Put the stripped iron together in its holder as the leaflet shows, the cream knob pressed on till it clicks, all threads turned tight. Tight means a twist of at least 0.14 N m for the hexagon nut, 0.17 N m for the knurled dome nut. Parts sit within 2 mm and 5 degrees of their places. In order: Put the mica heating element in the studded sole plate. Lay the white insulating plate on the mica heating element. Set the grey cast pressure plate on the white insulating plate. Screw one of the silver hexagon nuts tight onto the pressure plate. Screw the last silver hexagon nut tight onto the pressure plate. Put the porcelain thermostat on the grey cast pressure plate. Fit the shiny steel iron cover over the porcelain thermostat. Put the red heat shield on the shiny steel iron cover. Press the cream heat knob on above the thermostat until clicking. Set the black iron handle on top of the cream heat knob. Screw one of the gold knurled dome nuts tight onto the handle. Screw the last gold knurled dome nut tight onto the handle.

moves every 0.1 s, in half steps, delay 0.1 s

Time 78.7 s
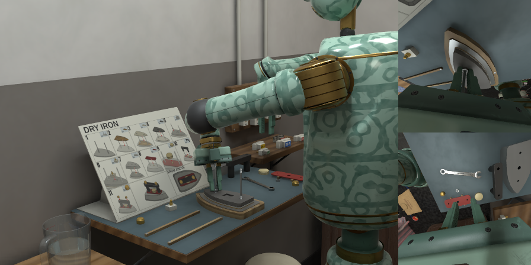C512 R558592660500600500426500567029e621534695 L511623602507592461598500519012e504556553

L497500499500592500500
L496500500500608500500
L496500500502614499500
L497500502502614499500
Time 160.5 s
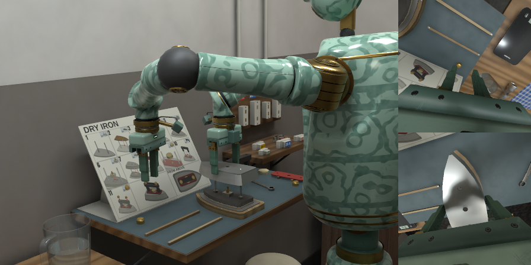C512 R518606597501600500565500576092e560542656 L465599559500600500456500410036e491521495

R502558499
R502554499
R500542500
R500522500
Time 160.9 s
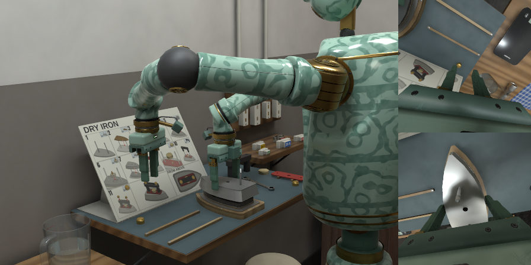C512 R518618597501600499565500576092e560550654 L465599559500600500456500410036e491521495

R502506499
hold
hold
hold
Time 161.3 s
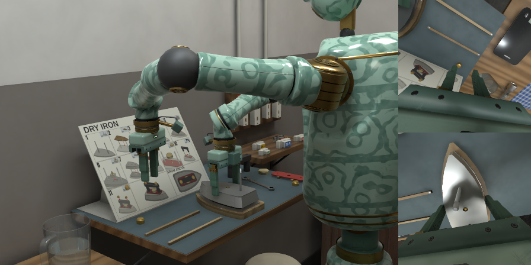C512 R518622597501600499565500576092e561552654 L465599559500600500456500410036e491521495

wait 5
R503500501497500499500
R501502502
R501506502
R500508500
R502510499
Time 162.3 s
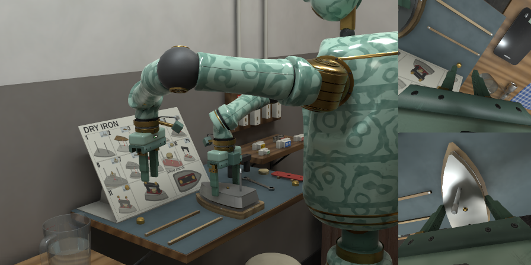C512 R518622597501600498565501576092e561553654 L465599559500600500456500410036e491521495

R502508499
R502498499
R502498499
hold
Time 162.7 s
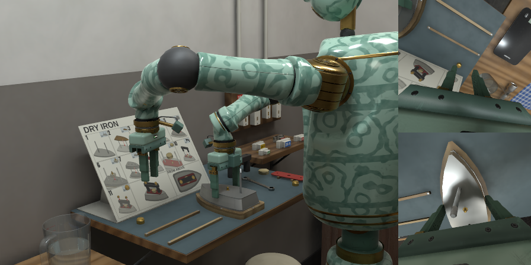C512 R518623597501600498565500576092e561553654 L465599559500600500456500410036e491521495

hold
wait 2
R500498500500500500518
hold
hold
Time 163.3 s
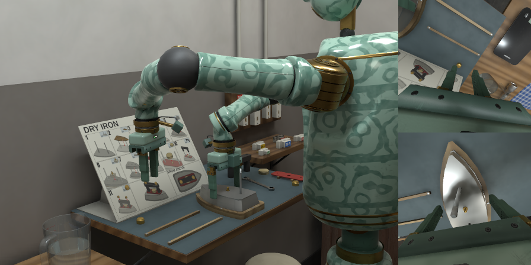C512 R518623597501600498565500576110e561553654 L465599559500600500456500410036e491521495

R503500501
hold
hold
R500496500
R500478500
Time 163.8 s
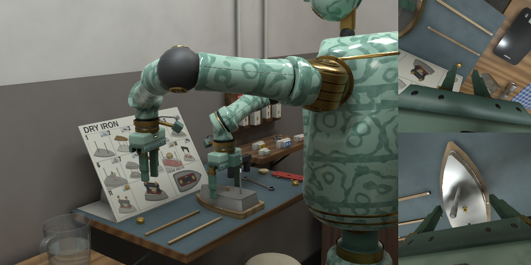C512 R518623597501600498565500576110e561553654 L465599559500600500456500410036e491521495

R506460503500500500492
R527456523
R551466549500500500491
R570482568
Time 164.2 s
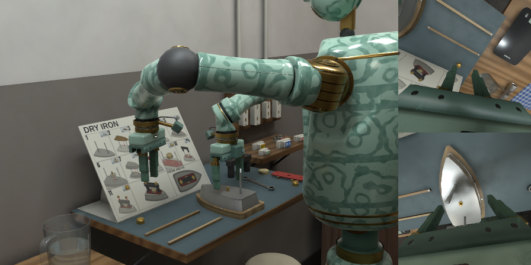C512 R522616600501600498565501576093e562549657 L465599559500600500456500410036e491521495

R576498576502502499495
R577508580
R576512583501500497494e582508573
R576516583
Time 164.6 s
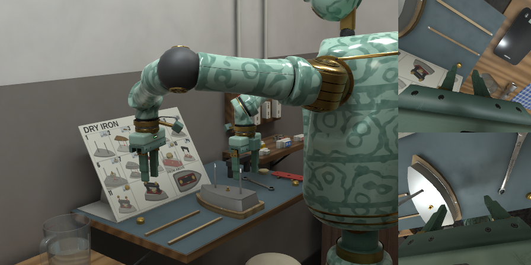C512 R537616616501600499566501575082e574546673 L465599559500600500456500410036e491521495

R574518584502500499494
R574516584
R574516584500500500495
R574516584500500500500
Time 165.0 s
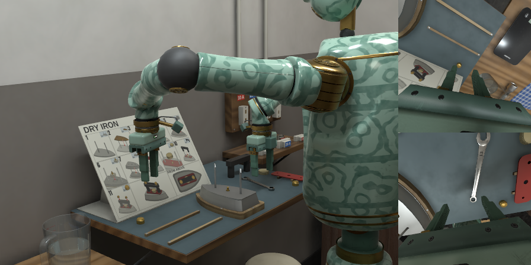C512 R552619633501600499566500575071e594548687 L465599559500600500456500410036e491521495

R573516585503502501494
R572516583
R571514582502500499495
R567514575
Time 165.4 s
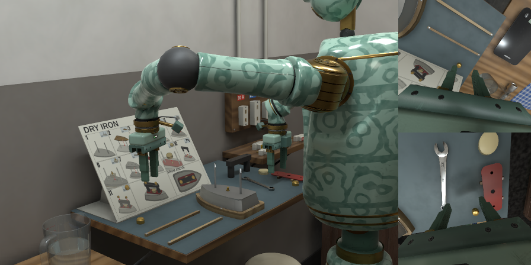C512 R568623651500600499566500575060e619547694 L465599559500600500456500410036e491521495

R557514566
R537522543
R517528520
R505520504
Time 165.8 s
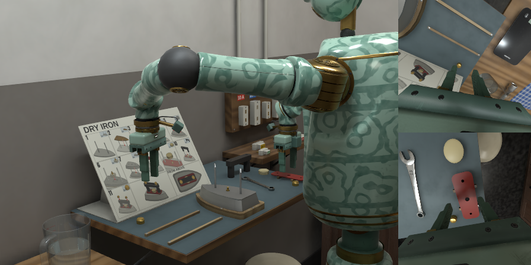C512 R578627663501600499566500575060e637545694 L466599559500600500456500410036e491521495

hold
R500500500501500502500
hold
hold
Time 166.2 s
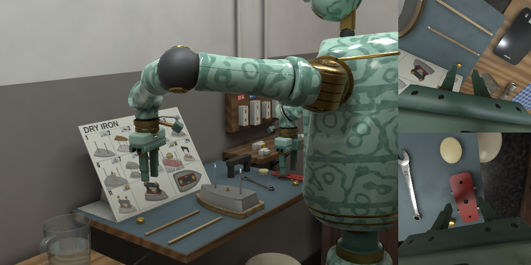C512 R578628663500600500566500575060e637546694 L465599559500600500456500410036e491521495

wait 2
R504508500
R506516503
R506518503
R501512502
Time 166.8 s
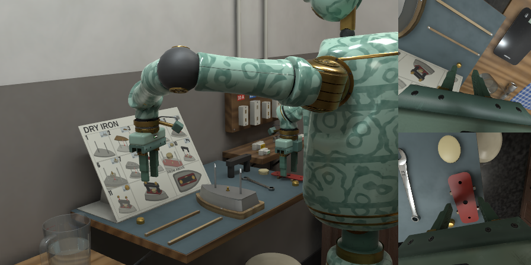C512 R578630663501600500566500575060e637546694 L465599559500600500456500410036e491521495

hold
hold
R502498499500500500496
hold
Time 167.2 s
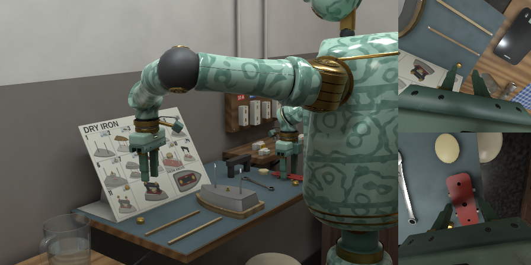C512 R579632663500600500566500575060e637547694 L465599559500600500456500410036e491521495

R500500500500500500496
R500500500500500500496
R500500500500500500496
R502498499500500500496
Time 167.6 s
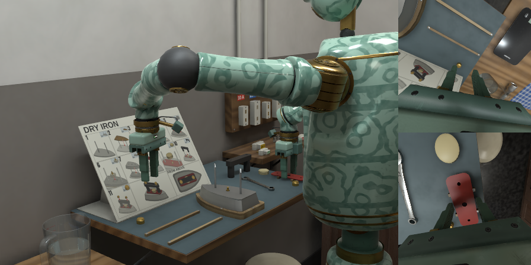C512 R579632663500600500566500575052e637547694 L465599559500600500456500410036e491521495

R502500499500500500496
R500500500500500500496
hold
hold
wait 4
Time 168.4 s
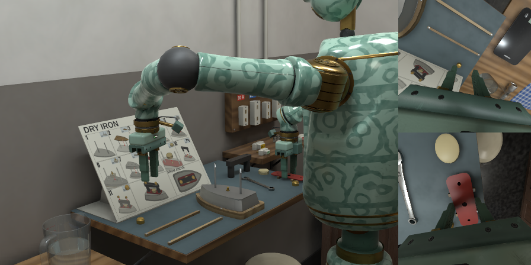C512 R579632663501600500566500575048e637547694 L465599559500600500456500410036e491521495

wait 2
R499482498
R494462494
R474450471
R453450447
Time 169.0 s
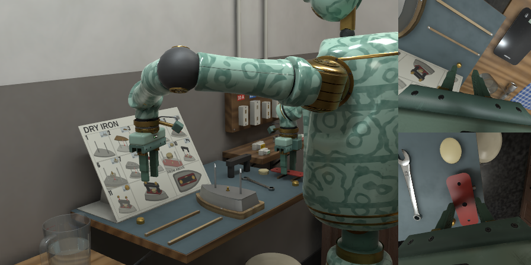C512 R577627663500600500566500575048e637546694 L465599559500600500456500410036e491521495

R437454432
R433458428
R433460425
R434460427
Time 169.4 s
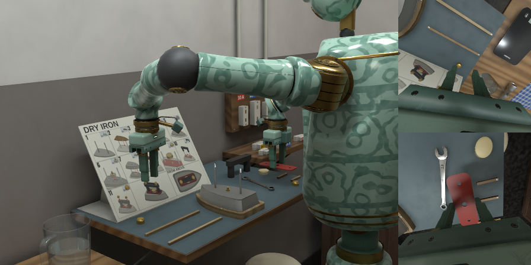C512 R564618649501600500566500575048e621546694 L465599559500600500456500410036e491521495

R434458427500500500500
R433458425
R433460425
R432460426
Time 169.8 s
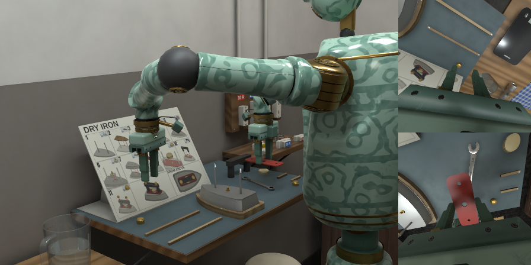C512 R550609633501600500566499575048e598543689 L465599559500600500456500410036e491521495

R433458428
R435460429
R440464433
R447466441
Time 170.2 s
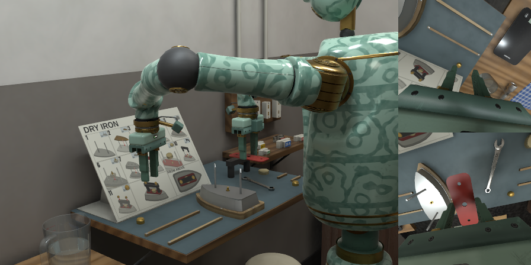C512 R536601618501600500566499575048e579537679 L465599559500600500456500410036e491521495

R460474456
R473482469
R486492485500500500500
hold
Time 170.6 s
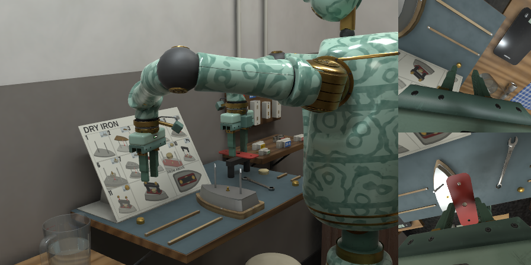C512 R528596610500600500566500575048e569532670 L465599559500600500456500410036e491521495

hold
hold
hold
R489502481
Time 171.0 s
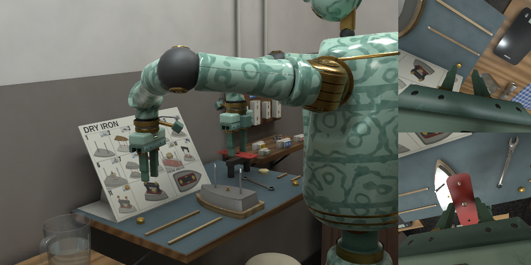C512 R528596610501600500566499575048e568532669 L465599559500600500456500410036e491521495

R476506463498498501500
R466510446
R463512440
R472514452499500503500
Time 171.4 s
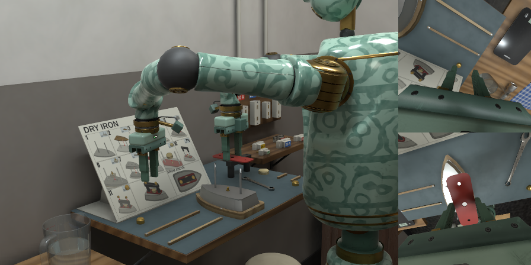C512 R523598601501600500565500576048e563533663 L465599559500600500456500410036e491521495

R483516471
R494510490
hold
R502500499
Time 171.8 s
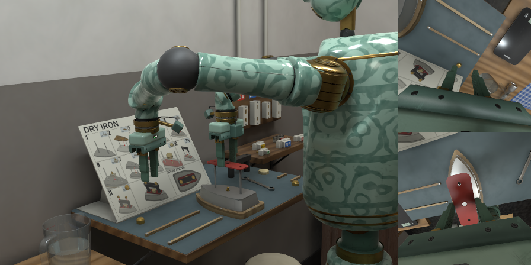C512 R520601596500600499565501576048e559535656 L465599559500600500456500410036e491521495

hold
hold
R500498500
hold
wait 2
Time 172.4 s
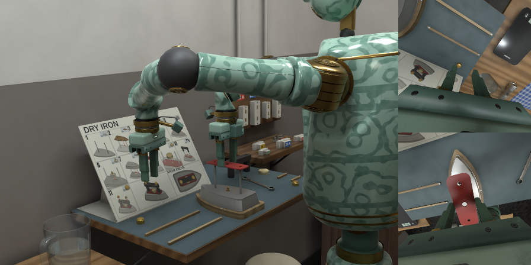C512 R519601596500600499565501576048e559536656 L465599559500600500456500410036e491521495

R500502500
R500506500
R500510500
R500510500
hold
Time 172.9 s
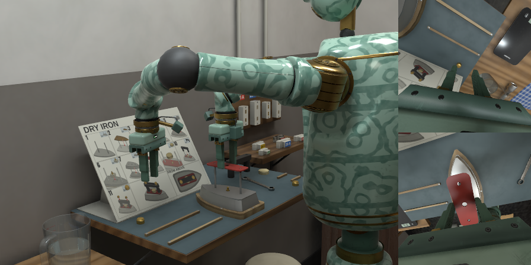C512 R519602596500600499565501576048e559536656 L465599559500600500456500410036e491521495

hold
hold
R501520502
R501540502e504538500
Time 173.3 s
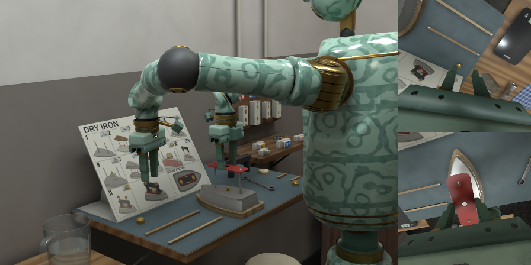C512 R519603596500600499565501576048e559537656 L465599559500600500456500410036e491521495

R500556500
R500558500
R500554500
R500542500
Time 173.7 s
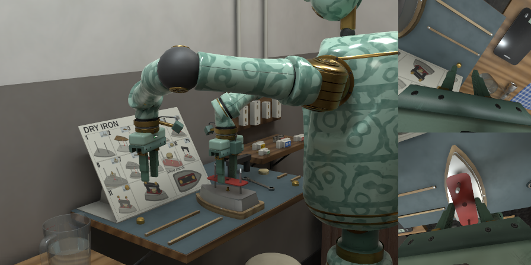C512 R519615596500600500565500576048e560545655 L465599559500600500456500410036e491521495

R501524502
hold
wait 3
R502500499
R502504499
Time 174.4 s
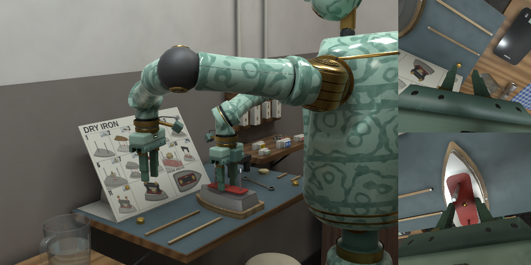C512 R519619596500600499565501576048e560549654 L465599559500600500456500410036e491521495

R502510499499500498500
R502510499
R502508499
hold
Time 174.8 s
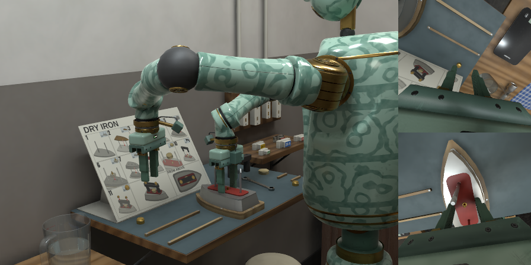C512 R519621596500600499565500576048e560550654 L465599559500600500456500410036e491521495

R500500500
R502500499
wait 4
R502500499500500500512
hold
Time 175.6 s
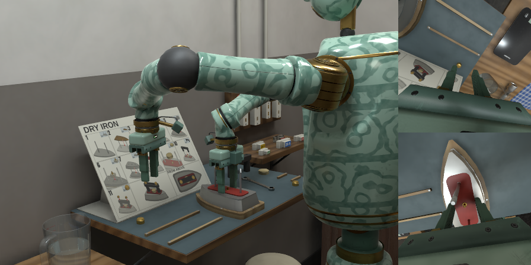C512 R519621596500600499565500576049e560550654 L465599559500600500456500410036e491521495

hold
hold
R503476501
R504458507
R517458537
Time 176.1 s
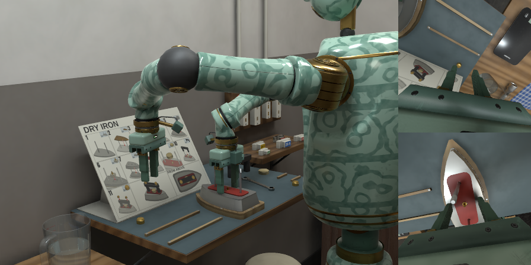C512 R520619596501600499565500576060e560549654 L465599559500600500456500410036e491521495

R531476570
R542494591
R545508601500500500497
R548514602
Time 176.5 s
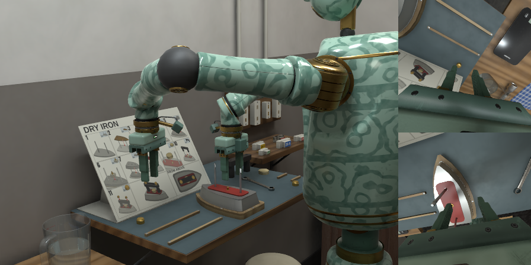C512 R525614608500600499565501576060e567545666 L465599559500600500456500410036e491521495

R548514602
R549514604
R549514604e591510558
R548514602
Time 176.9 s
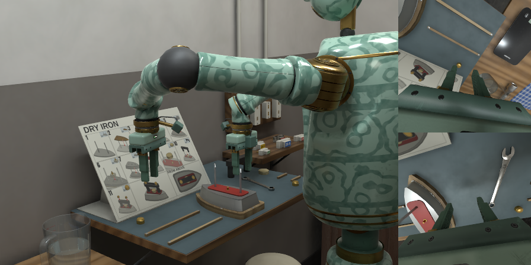C512 R535617630500600499565501576057e584545681 L465599559500600500456500410036e491521495

R546514603501500502497
R546514603
R546514603
R546514603502502499500
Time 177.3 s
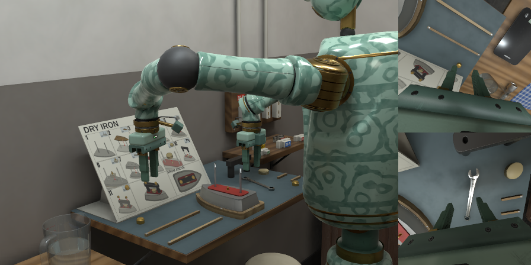C512 R545620651499600499565501576054e604547691 L465599559500600500456500410036e491521495

R545514601
R544512595
R538514582
R524522553
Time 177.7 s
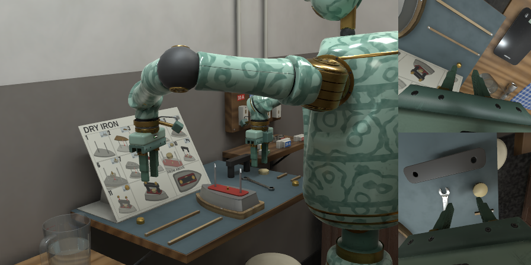C512 R554623672500600499566501575054e620546694 L465599559500600500456500410036e491521495

R511528526
R502520508
hold
hold
